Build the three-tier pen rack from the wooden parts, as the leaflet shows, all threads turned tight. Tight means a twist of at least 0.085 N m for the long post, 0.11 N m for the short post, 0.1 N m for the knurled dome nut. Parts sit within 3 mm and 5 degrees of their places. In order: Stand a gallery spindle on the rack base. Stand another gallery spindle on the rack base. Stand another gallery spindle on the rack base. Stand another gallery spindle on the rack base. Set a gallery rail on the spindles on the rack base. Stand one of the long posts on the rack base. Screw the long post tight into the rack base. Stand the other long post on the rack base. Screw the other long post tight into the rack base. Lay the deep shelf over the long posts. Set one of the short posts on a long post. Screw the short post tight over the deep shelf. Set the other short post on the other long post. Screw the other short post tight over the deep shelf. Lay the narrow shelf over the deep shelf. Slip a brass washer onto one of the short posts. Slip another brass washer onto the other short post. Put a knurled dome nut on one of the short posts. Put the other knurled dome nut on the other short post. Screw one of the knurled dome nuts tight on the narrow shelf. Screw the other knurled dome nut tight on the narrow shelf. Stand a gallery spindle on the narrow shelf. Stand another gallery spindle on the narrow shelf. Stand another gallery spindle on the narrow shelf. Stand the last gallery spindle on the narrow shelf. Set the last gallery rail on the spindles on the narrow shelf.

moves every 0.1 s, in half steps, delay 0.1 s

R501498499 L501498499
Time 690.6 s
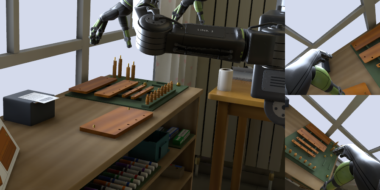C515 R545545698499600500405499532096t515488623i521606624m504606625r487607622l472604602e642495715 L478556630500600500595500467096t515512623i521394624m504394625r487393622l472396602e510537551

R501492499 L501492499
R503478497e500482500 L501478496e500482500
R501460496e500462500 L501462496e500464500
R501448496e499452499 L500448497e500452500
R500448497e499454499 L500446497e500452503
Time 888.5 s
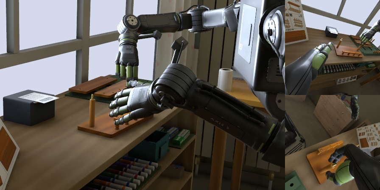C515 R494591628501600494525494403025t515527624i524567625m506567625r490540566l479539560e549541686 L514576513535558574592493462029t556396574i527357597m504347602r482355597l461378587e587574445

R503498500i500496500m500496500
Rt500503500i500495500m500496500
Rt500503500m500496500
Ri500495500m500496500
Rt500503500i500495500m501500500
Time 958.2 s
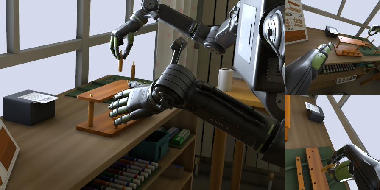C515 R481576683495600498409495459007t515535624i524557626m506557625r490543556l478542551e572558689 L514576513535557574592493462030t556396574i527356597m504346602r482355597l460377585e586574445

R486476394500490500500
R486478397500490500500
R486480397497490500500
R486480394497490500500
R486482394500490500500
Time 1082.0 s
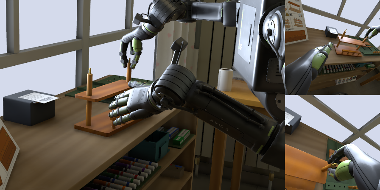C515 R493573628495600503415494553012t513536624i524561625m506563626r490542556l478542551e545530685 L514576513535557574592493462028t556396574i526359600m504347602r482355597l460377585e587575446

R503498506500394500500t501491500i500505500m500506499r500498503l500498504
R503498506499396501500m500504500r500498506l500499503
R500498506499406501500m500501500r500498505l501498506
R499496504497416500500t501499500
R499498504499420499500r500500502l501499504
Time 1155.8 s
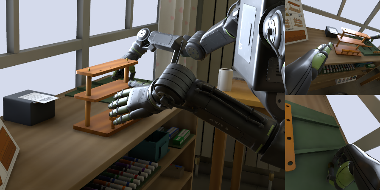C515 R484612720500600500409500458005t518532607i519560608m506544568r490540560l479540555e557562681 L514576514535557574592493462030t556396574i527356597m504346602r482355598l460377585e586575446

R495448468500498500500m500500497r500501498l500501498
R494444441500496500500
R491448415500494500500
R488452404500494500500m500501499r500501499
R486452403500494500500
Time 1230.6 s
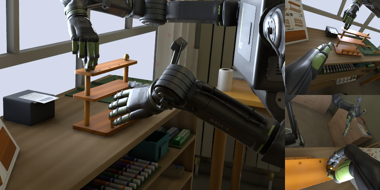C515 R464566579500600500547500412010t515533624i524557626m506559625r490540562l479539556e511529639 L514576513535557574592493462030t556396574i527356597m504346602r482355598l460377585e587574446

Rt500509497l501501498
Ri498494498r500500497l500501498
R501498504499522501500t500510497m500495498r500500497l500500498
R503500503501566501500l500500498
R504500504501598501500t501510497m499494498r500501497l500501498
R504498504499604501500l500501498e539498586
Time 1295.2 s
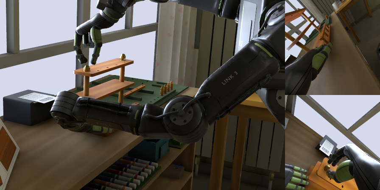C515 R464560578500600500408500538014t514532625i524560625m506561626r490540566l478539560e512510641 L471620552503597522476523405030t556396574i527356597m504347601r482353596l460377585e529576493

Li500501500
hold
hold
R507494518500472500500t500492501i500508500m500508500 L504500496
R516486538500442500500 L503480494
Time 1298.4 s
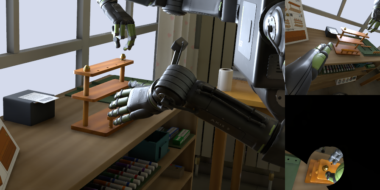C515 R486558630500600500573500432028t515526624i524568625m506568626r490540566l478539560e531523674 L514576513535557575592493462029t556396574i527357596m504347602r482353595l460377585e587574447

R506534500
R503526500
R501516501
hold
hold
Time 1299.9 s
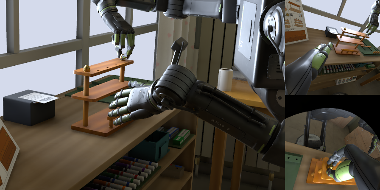C515 R486565630500600500573500432010t515535624i524558626m506562625r490540565l479539559e532526674 L514576513535557575592493462029t556396574i527357596m504347602r482353595l460377585e587574447

Rt501509497i498492498m500495498r500500497l501500497
Rt501510497m500494498
Rt501508497m500496498r500500497
Rt500506498i499494498m500497499r500500497l501500497
hold
Rr500500497
Rr500501497l500500498
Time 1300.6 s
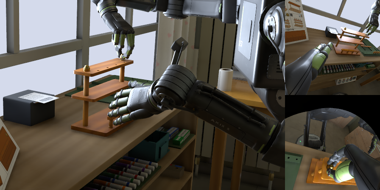C515 R486565630501600500573500432010t515535624i524558626m506561625r490540561l479539555e532526674 L514576513535557575592493462029t556396574i527357596m504347602r482353595l460377585e587574447

R501498501499508501500
R504500501500548503500e531496531
R506500503501592501500r500501498l500501499
R506498503500616500500
R506500503500620500500t503508497m500496498l500501499e597494561
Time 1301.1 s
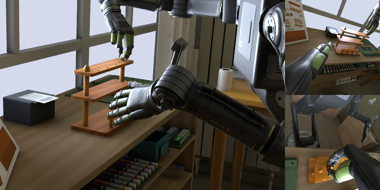C515 R487565630500600501525501403009t513535624i524557626m506561625r490542557l479540553e543526684 L514576513535557575592493462029t556396574i527357596m504347602r482353595l460377585e587575447

R506500503499616501500t504509497i499494498m500495498r500501499l500501499
R507500501499612501500l500501499
R507500501500604500500i498493498m500494498r499501499l500501499
R507500501500592500500t504508498
R506500500501588501500
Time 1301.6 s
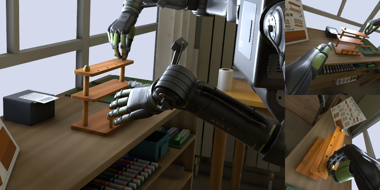C515 R488565630500600500440500420008t514536623i524557626m506562625r490543556l478541551e563524693 L514576513535557575592493462029t556396574i527357596m504347602r482353595l460377585e587574447

R506500500501586501500
R506500497501586501500
R506500497500588500500
R503500497500594500500
R503500497503600500500
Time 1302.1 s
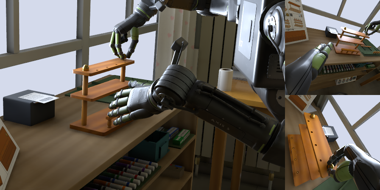C515 R488565630500600499401500487009t514536624i524557626m506561625r489543556l478542551e560524692 L514576513535557575592493462029t556396574i527357596m504347602r482353595l460377585e587574447

R501500496503608500500e402494454
R501500496503612500500t503507498i499494498m500495498
R501500496503580500500t501503499i499497499m500498499
R501498496503532500500t500499500i500501500m500501500
R501498499501468499500t501498500i500504500m500503500
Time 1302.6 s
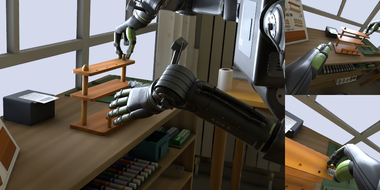C515 R488566629499600499424500564009t514535624i524557626m506562625r489543556l478542551e541524682 L513576513535557575592493462029t556396574i527357596m504347602r482353595l460377585e588574448

R501500501501416499500t501496500i500506500m500505500
R503500503500394500500t501492500i500511500m500507500r500500503l501498502
R501498504500394500500i500508500m500505500r500499504l501497503
R499498504499400501500t500496501m500501500r500498507l501498505
R497498503497406500500i500501500m500498500
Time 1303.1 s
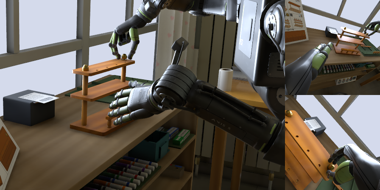C515 R488566629500600500401500484027t515527624i524568626m506569625r490541560l479539554e560524693 L514576513534557575592493462029t556396574i527357596m504347602r482353595l460377585e588574448

R499498501499412499500r500500504
R499498501499414501500r500500502l500500502
R499498501499412501500r500500502
R499498504499410499500l500500502
R499498501499406499500t500499500r500500502e452504483
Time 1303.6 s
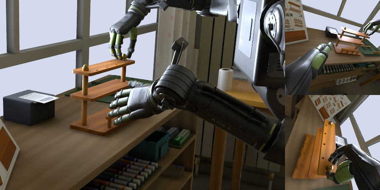C515 R487565630500600500437500422026t515527625i524568626m506567625r490541564l478539558e561525693 L514576513535557575592493462029t556396574i527357596m504347602r482353595l460377585e588574448

R499500501500400500500l501500502
R497496500499392501500
R499496499499386501500e409504450
R501498499500382500500r500499500
R501498499501384499500
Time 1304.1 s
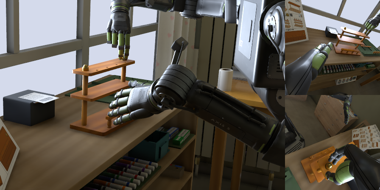C515 R486565630499600499529500404027t514526625i524568626m506567625r490541566l479539560e540526682 L514576513535557575592493462029t556396574i527357596m504347602r482353595l460377585e587574447

R501498499501420499500
hold
R503498503503494500500
hold
hold
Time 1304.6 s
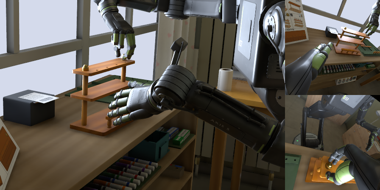C515 R486565630500600500569500427027t514526625i524568626m506567625r490540566l479539560e533527676 L514576513535557575592493462029t556396574i527357596m504347602r482353595l460377585e588574447

R506500503
R510500504t501505500i500495500m500497500
R510498504t501506500i500493500m500495500
R506498503t500506500m500495500
Rt500506500i500493500m500495500
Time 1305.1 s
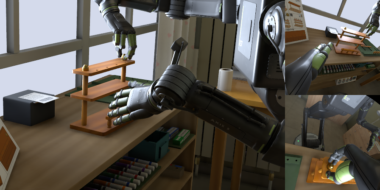C515 R488566631500600500569500427018t515530625i524563626m506564625r490540566l479539560e534527677 L514576513535557575592493462029t556396574i527357596m504347602r482353595l460377585e587574447

Rt500505500i500493500m500495500
Rt500505500i500493500m500500499
Rt500502499i499497499m500498499
Rt500506497i499497498m500496498r500500499l500500499
R501498501499504501500t501509497i498496498m500494498r500500497l500500497
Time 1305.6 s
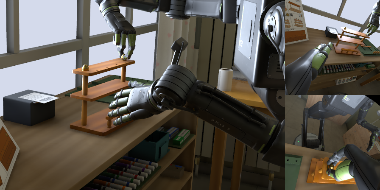C515 R488566631500600500569500427010t515534625i524557626m506562625r490540566l479539560e534527677 L514576513535557575592493462029t556396574i527357596m504347602r482353595l460377585e587574447

R504498501499540501500l501500497e530492527
R504498501501584501500t501508498r500500497
R507498501501610501500t500509497i499495498r500500497l501501497
R507500501500618500500m500494498
R507500501499614501500t501510497i499495498m499493498r500500497
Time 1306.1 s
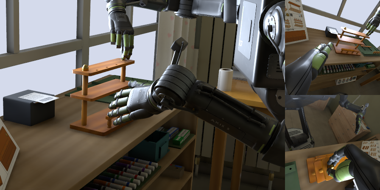C515 R488566631500600501513501401008t514536624i524556625m506562625r490540562l479539556e550526688 L514576513535557575592493462029t556396574i527357596m504347602r482353595l460377585e587574447

R506498500499606501500m499492497r500501497l500500498
R506500500499600501500l500500498
R504500499500594500500t502509497m500491496r500501497l500501498
R504500499501590501500
R503500500501588501500e513492507
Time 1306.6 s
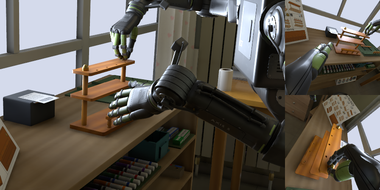C515 R489566630500600500423500436007t514537624i524556625m506563625r490541558l479541552e565525694 L514576513535557575592493462029t556396574i527357596m504347602r482353595l460377585e587574447

R503498500500588500500m500492497r500501499l500501499
R504500499500590500500
R503500497501594501500
R500498497503600500500r500501499
R500498497503608500500
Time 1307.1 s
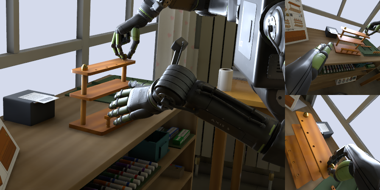C515 R489566630500600499400500506007t515537624i524556625m506563625r490542557l478542551e556524691 L514576513535557575592493462029t556396574i527357596m504347602r482353595l460377585e587574447

R500498497503612500500t501507498i499496499e392502442
R500498497503580500500t501503499i500499499m500497499
R503498497503530500500t500499500i500501500m500501500r500499500
R504498501500468500500t500498500i500504500m500503500
R503498503500416500500t500496500i500505500m500505500
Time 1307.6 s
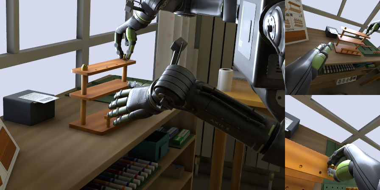C515 R489566629500600500422500562010t515536624i524557625m506564626r490542556l478542551e544525684 L513576513535557575592493462029t556396574i527357596m504347602r482353595l460377585e587574447

R503498506500396500500t500491500i500510500m500507499r500499502l500499501
R501498507500394500500t500490500m500505500r500499506l501498505
R499498504500398500500t500494500m500499500l500499504
R497498503499406501500m500497500l500499503
R497498503499410501500r500500502l500500502
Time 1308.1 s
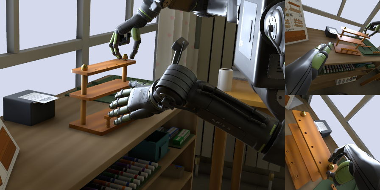C515 R489566630500600501403501476027t515526624i524567625m506569625r490540562l478540555e563525694 L514576513535557575592493462029t556396574i527357596m504347602r482353595l460377585e587574447

R499498504499412501500r500500502e510496504
R500498503497412500500l500500502
R499498501499410499500r500500502l500500502
R499498501500404500500r500500502
R499498501500396500500e433506474
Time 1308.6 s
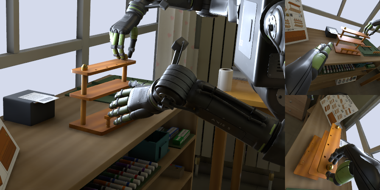C515 R488566631500600501452501412026t515526624i524567625m506567625r490540564l478540558e559526692 L514576513534557575592493462029t556396574i527357596m504347602r482353595l460377585e587574447

R499498501500388500500l501500501
R500496500500384500500l501499501
R500496500499382499500
R500498500500388500500e413500437
R501498499501426499500
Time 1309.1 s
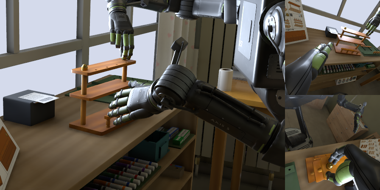C515 R488566631500600499551499414026t515526624i524567625m506567625r490540566l479539559e537527679 L514576513535557575592493462029t556396574i527357596m504347602r482353595l460377585e587574447

R503498500503470500500
hold
hold
hold
hold
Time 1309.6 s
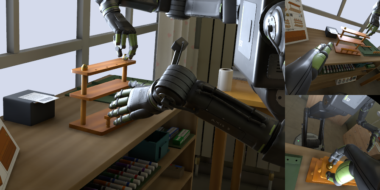C515 R488566631499600500569500428026t515526624i524567625m506567625r490540566l479539560e534527677 L514576513535557575592493462029t556396574i527357596m504347602r482353595l460377585e587574447

hold
R500498500
hold
hold
R504498501
Rt500504500i500496500m500495500
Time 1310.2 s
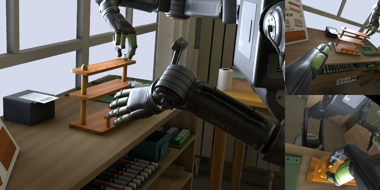C515 R487566631500600500569500428026t515526624i524567625m506567625r490540566l479539560e534527677 L514576513535557575592493462029t556396574i527357596m504347602r482353595l460377585e587574447

R504498501
Ri500496500m500495500
Rt500503500i500496500m500495500
Rt500503500i500496500m500501500
Ri500495500m500501500
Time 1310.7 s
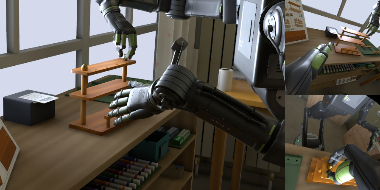C515 R488566631499600500569500428017t515530624i524562625m506562626r490540566l479539560e534527677 L514576513535557575592493462029t556396574i527357596m504347602r482353595l460377585e587574447

Rt500503501i500501500
Rt500503501
Rt500504501
Rt500506500
Rt500506500
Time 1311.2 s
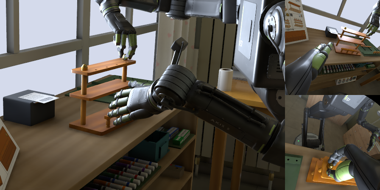C515 R488566631500600500569500428013t515535625i524563626m506564626r490540566l479539560e534527677 L514576513535557575592493462029t556396574i527357596m504347602r482353595l460377585e587574447

Rt500504499i500499500m500499500
Rt501506498i499496499m500497499
Rt501510496i499494498m500494498r500500497l500500498
R503498500500508500500t501512495i499493498m500493497
R506500500500548500500l501500497
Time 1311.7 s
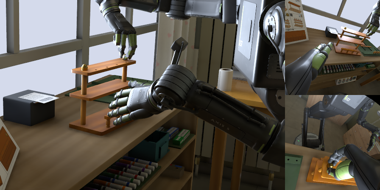C515 R488566631500600500567500426010t515538625i524562625m506563625r491540564l479539558e535527677 L514576513535557575592493462029t556396574i527357596m504347602r482353595l460377585e587574447

R506500500500592500500t501512496r500500497l501501497e567500552
R508498500500612500500
R507498499499616501500m499496499r499500497l500500498
R506498497499614501500r499500497l500500498
R504498496501608501500
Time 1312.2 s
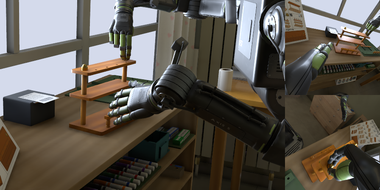C515 R489566632500600500478500403009t513538624i524561625m506562625r490540560l479539554e556526691 L514576513535557575592493462029t556396574i527357596m504347602r482353595l460377585e587574447

R504500496501600501500t504512496r500501497l500501498
R503500494499592501500
R503500494499588501500e527488510
R501500493500588500500i499496499r500501499l500501499
R500498494500588500500
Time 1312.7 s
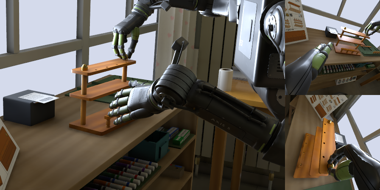C515 R490566631500600500412500453008t513537624i524560625m506562625r490541557l478541552e566524694 L514576513535557575592493462029t556396574i527357596m504347602r482353595l460377585e587574447

R499500493501590501500
R499500493503596500500t505513496r500501499l500501499
R497498494503604500500
R496498493503610500500
R494498494503604500500t503509498i499497499m500497499e396502443
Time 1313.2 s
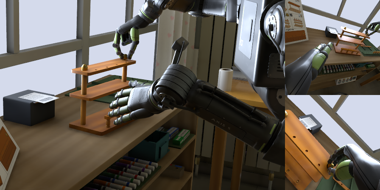C515 R489566630500600499409500541008t514538624i524561625m505562625r490542556l478542551e549525687 L514576513535557575592493462029t556396574i527357596m504347602r482353595l460377585e587574447

R496498496503566500500t501502500i500499500m500499500e435496461
R499498499503512500500t500499500i500501500m500501500
R500498500501452499500t500497500i500503500m500503500
R501500504500408497500t501493500i500506500m500505500r500500501l500499501
R503500506501392499500t501488499i500506500m501508499r500500503l501498503
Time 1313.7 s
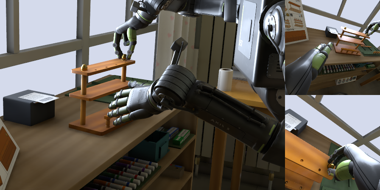C515 R489566629500600500406501535015t513534625i524564625m505566626r490542556l478542551e550525688 L514576513535557575592493462029t556396574i527357596m504347602r482353595l460377585e587574447

R503498506500394500500t501491499i500504500m501505499r500499504l501497504
R501498504499402501500t501495500m501500500r500498507l501499505
R499496504497408500500r500500504l500499503
R499498504499412499500r500500504
R497498503497412500500r500500502l500500502
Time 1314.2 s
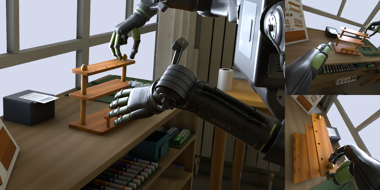C515 R489566631501600501414501449027t515526625i524568625m506568625r490541563l478539557e565525694 L514576513534557575592493462029t556396574i527357596m504347602r482353595l460377585e587574447

R499498501497412500500m500499500
R499498501499408501500r500500502
R500498503500402500500r500500502l500500502e448502482
R499498501500394500500
R499496501500388500500
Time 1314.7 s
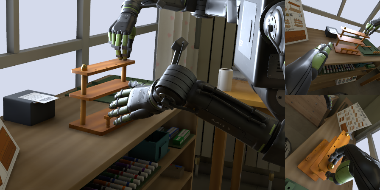C515 R488566631500600500484500401027t515526625i524568625m506567625r490541566l478539559e554526690 L514576513535557575592493462029t556396574i527357596m504347602r482353595l460377585e587575447

R500498500499382499500
R501500499500382500500
R501498499500396500500t500506500i500495500m500495500e425500443
R501498499501440499500
R503498500501480499500t500506500i500495500m500495500 L503498500
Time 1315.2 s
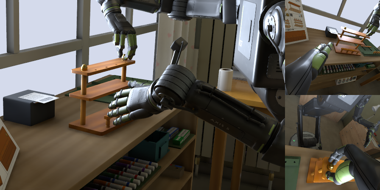C515 R488566631500600499568499427019t515530625i524564625m506564625r490541566l478539560e534528677 L513576513535557575592493462029t556396574i527357596m504347602r482353595l460377585e587574447

Rt500505500i500495500m500495500
Rt500505500i500495500m500495500
Rt500505500i500495500m500499500
Rt500500499i500495500
Rt500504499i499499500m500497499
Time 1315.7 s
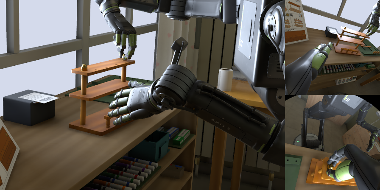C515 R488566631500600499569499427011t515534625i524558626m506562626r490541566l478539560e534528677 L514576513535557575592493462029t556396574i527357596m504347602r482353595l460377585e587574447

Rt501508498i499498499m500494498r500500499l501500499
Rt501511497i499497498m500493497r500500497l501500497
Rt501510497
Rm499494498r500500497
Rr499500497l501500498
Rl501500498
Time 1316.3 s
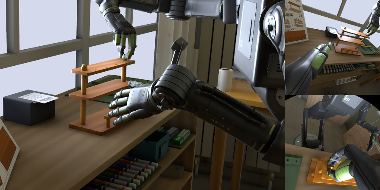C515 R488566631500600500569500427010t515535624i524558625m506561626r490541562l479539556e534528677 L514576513535557575592493462029t556396574i527357596m504347602r482353595l460377585e587574447

Rr500500497l500500498
R503498500501514501500r500500497l500500498
R503498500501558501500
R506500500501598501500r500501497l500501498e574498556
R507500501500614500500
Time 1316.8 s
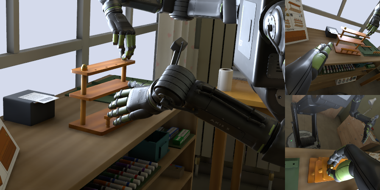C515 R488566631500600501536501407009t515535624i524558625m506560626r490541559l479540553e542528683 L513576513535557575592493462029t556396574i527357596m504347602r482353595l460377585e587574447

R506500500499616501500t500510497i499496499m500494497l500501498
R504500499499612501500t501511497i499495499m500492497r500501499
R506500497500608500500t501512497l500501499
R504500496500600500500t501512496r499501499
R503500497500592503500r499501499
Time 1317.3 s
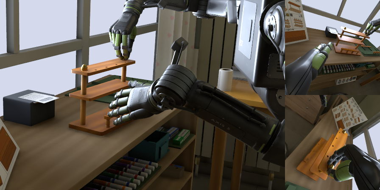C515 R489566631500600500441501420009t514535625i524557625m506561626r490542557l478541551e563526693 L514576513535557575592493462029t556396574i527357596m504347602r482353595l460377585e587574447

R503500497501588501500
R503500497501588501500e503492503
R501500496501588501500
R501500496500590500500
R500500497500596500500
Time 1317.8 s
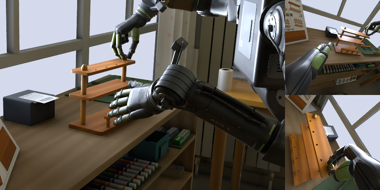C515 R489566630500600499401500488009t514536624i524557625m506561626r490543556l478541551e562525693 L514576513535557575592493462029t556396574i527357596m504347602r482353595l460377585e587574447

R499500496503604500500
R499500496503612500500
R499498496503598500500t501507498i499498499m500494498
R500498497503554500500t500501500i500499500m500499500
R501498499501500499500t500498500i500502500m500502500e497494500
